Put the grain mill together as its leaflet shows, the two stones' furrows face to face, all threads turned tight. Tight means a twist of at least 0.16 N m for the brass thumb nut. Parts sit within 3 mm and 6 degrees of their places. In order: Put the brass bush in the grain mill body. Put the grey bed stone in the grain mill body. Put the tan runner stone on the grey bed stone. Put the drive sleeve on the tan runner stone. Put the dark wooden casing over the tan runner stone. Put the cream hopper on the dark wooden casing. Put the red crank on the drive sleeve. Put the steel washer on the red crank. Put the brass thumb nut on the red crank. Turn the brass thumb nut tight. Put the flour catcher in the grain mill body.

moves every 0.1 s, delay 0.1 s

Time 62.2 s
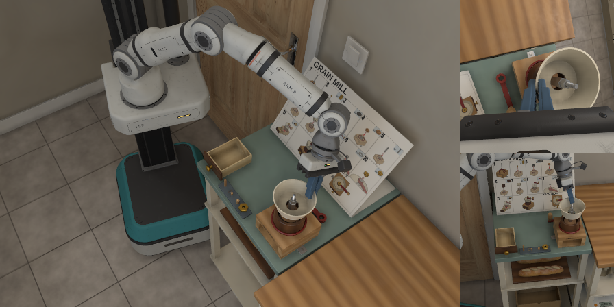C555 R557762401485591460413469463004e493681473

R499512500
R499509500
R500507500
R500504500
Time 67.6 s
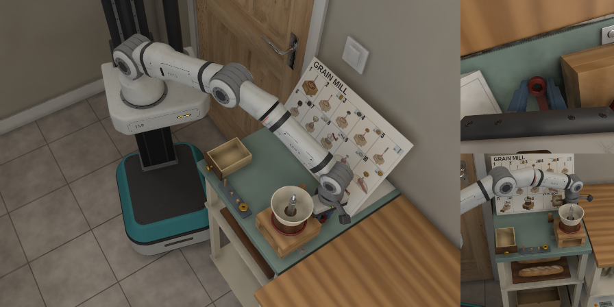C555 R573803407500600500409500459029e503713460

R500470500
R500458500
R500449500
R499445500500502500500
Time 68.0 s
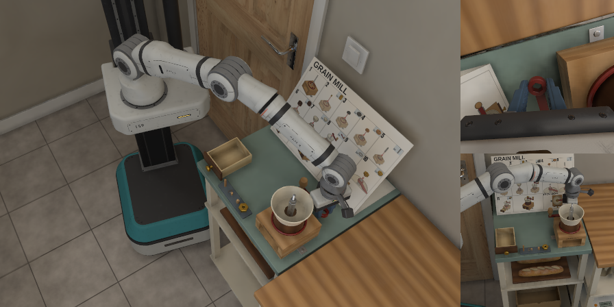C555 R573789407500600500409500459029e501705462

R498443499500506500500
R497444498501511500500
R495447497501519501500
R492453495500527501500
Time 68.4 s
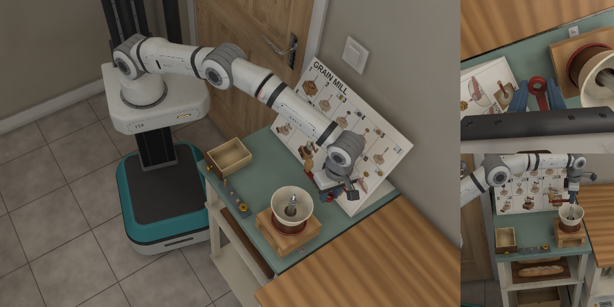C555 R572765406500600500404501471029e498698463

R490464495500533500500
R489476495500535500500
R490486494500536501500
R490492494500536501500
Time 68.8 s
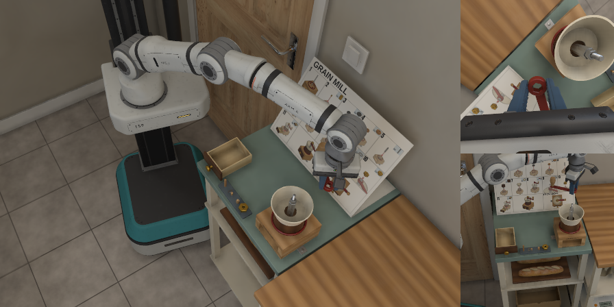C555 R568751404500600500402500520029e495694462

R490495494500536500500
R489496495500536500500
R489498495500536500500
R490498494500536500500
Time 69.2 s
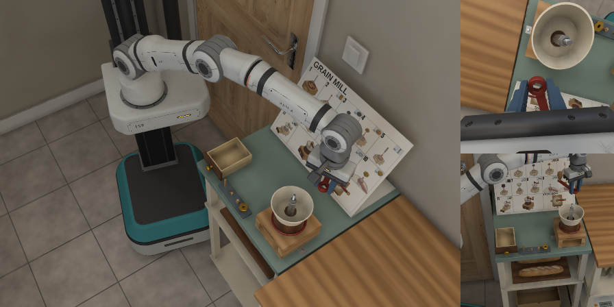C555 R563749402500600500426500568029e492690462

R490498494500536500500
R490497495500536500500
R489498495500537500500
R489498494500537500500
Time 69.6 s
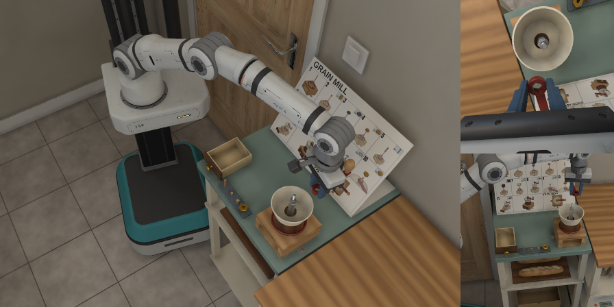C555 R559749399500600500472500596029e490688461

R489498494500536500500
R490497495500536500500
R490497495500536500500
R490498495500536500500
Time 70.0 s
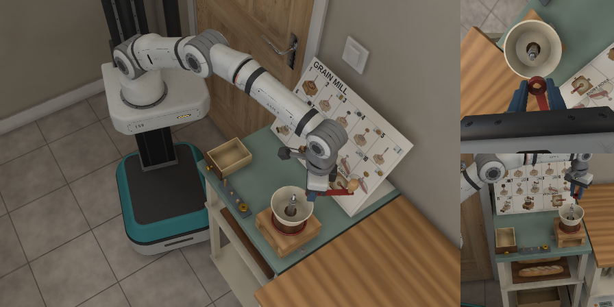C555 R554748397500600500526500597029e487686460

R489498494500536500500
R490497494500536500500
R490497495500535500500
R491498495500532500500
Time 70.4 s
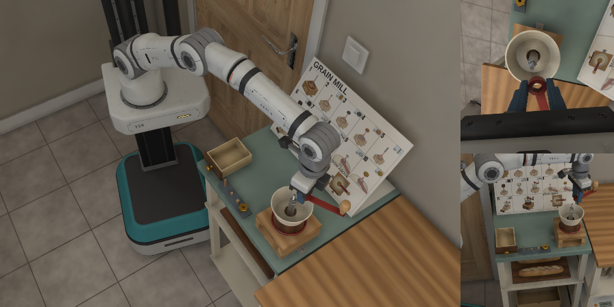C555 R550747394500600500572500569029e484684460

R493499496500525500500
R495499498500516500500
R498499499500507500500
R499499500499502500500
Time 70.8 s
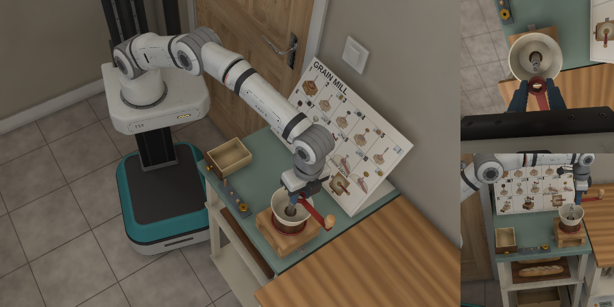C555 R547747393500600501590499543029e483683459

hold
R500499501500500500500
hold
hold
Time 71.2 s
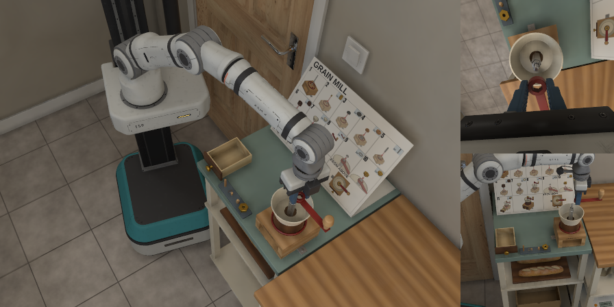C555 R547747393500600500591500542029e483683459

R498501505
R496501510
R495500512
R495501511
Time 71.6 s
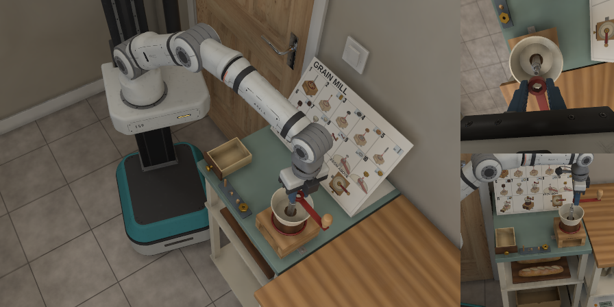C555 R546747395500600500591500542029e482679462

R496506507
R498512503
R500516500
R500517500
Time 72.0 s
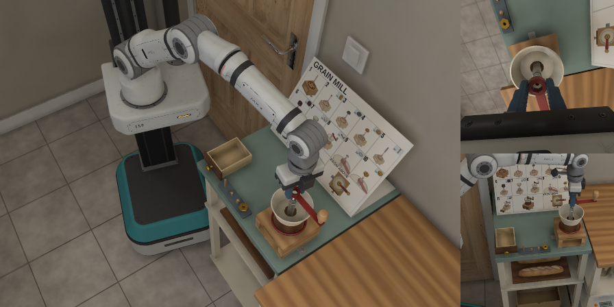C555 R545751398500600500591500542029e481678463

R500514500
R500511500
R500510500
R499509500
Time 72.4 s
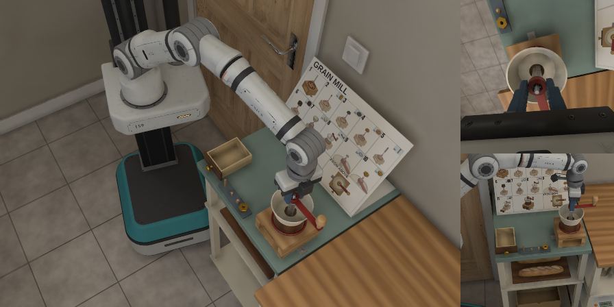C555 R545756398500600500591500542029e481678462

R500510500
R500510500
hold
hold
